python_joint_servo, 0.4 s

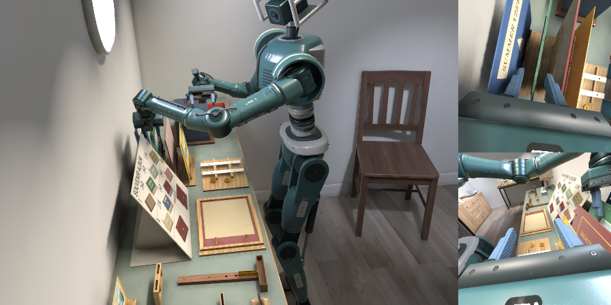R joints 13 35 -14 115 -70 71 -59, 379 -81 275, -1 99 -17, 100 1 0, 75. L joints 68 14 -56 58 82 -83 -54, 592 29 206, 0 -51 -86, -100 -1 1, 40. Torso joints 495. Base. Camera 402 1633 909, -6 -89 -45, -99 9 -5
right.servo_j([0.233, 0.609, -0.238, 2.012, -1.227, 1.234, -1.028])
right.gripper.move(0.075)
left.servo_j([1.194, 0.247, -0.984, 1.013, 1.432, -1.447, -0.946])
left.gripper.move(0.040)
torso.move(0.495)
base.move(0.000, 0.000, 0.000)

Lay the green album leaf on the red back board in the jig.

left.servo_j([1.181, 0.266, -0.983, 1.059, 1.430, -1.449, -0.921])
left.gripper.move(0.000)
